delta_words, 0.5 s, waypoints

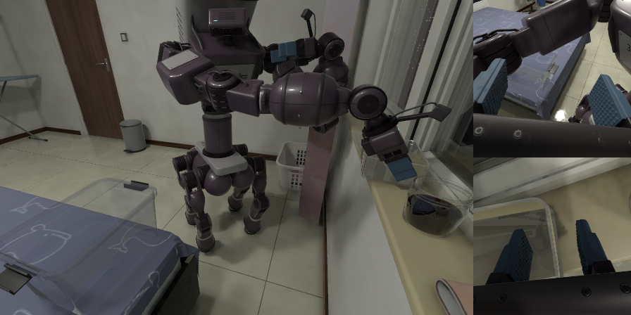R 372 244 444, 53 81 -26, -45 1 -89, 52. L 137 9 800, -99 11 -9, -7 18 98, 94. Camera 882, -1 43 90, 100 2 0

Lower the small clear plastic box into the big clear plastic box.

R right 0 tipaway 0 close 52 L right 0
